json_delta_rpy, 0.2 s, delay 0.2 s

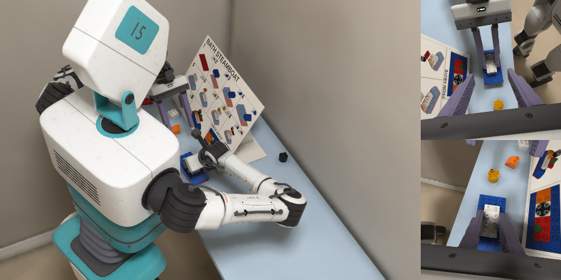R 391 79 48, 16 59 -79, 97 -25 0, 31. L 409 149 155, -15 -54 -83, -97 26 0, 69. Base. Camera -416 -739 1433, 50 45 -74, 69 -72 2

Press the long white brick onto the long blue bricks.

{"right": {"position": {"x": 1.4, "y": 1.4, "z": 3.9}, "rotation": {"roll": 0.5, "pitch": -0.3, "yaw": 0.0}, "grip": 0.36}}
